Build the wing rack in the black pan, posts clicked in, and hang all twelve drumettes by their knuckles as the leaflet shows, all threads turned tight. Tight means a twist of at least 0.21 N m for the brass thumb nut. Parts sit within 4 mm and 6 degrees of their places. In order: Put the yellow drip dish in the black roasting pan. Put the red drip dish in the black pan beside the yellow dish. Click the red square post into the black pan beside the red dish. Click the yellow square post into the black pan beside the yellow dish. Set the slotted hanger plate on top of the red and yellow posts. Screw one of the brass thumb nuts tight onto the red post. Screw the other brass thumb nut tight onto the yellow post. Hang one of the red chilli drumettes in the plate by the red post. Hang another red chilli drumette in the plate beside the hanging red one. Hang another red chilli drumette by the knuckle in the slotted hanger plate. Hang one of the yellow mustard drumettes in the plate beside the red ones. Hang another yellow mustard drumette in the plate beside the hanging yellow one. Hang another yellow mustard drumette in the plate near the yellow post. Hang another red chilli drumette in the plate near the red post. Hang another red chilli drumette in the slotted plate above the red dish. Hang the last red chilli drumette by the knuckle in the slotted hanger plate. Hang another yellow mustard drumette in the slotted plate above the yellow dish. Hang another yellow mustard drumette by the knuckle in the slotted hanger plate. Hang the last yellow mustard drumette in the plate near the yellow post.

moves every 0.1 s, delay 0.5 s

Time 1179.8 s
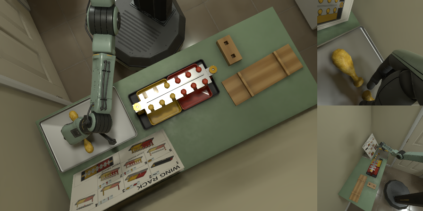C583 R416794259484594530415502448014t520533649i521580650m508552589r487548580e454723346

Rt501514495i502486495m501500496r500500496
Rt502519494i503482494
R500498500m500500496r500500496
R500489500t502518495i503483494m500500496r500500497
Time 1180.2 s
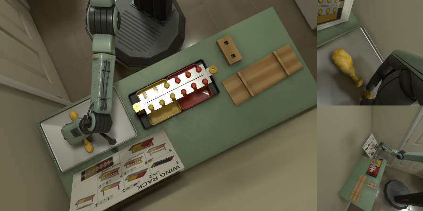C583 R416794259484594530415502448007t519537649i521575651m508552589r487548580e454723346

R500480500m500500496r500500497
R500476500m500500496r500501497
R500478500
R500487500m500500496r500501497
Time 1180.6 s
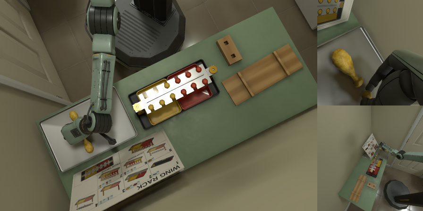C583 R416794259484594530415502448005t519539648i521573650m508552586r487548576e454723346

hold
Rm500501497r500501497
hold
R501499501
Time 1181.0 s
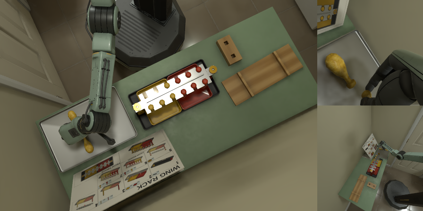C583 R416787259484594530415502448004t519539648i521573650m508552581r487549573e454725347

R505498501497500499500m500501499r500501499
R511498502494500498500
R519497505490501497500
R525495508486501496500
